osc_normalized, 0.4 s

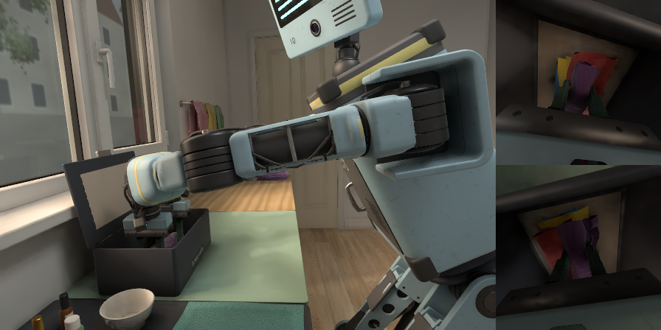R 620 -62 48, 0 8 -100, -100 -4 0, 32. L 622 73 51, 0 -8 -100, 100 4 0, 32. Base. Camera 266 774 389, 13 -98 -14, -99 -12 -5

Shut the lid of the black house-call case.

[-0.001, 0.001, 0.011, 0.000, 0.000, 0.000, 0.19, 0.000, -0.002, 0.012, -0.002, 0.000, 0.002, 0.18, 0.000, 0.000, 0.000]
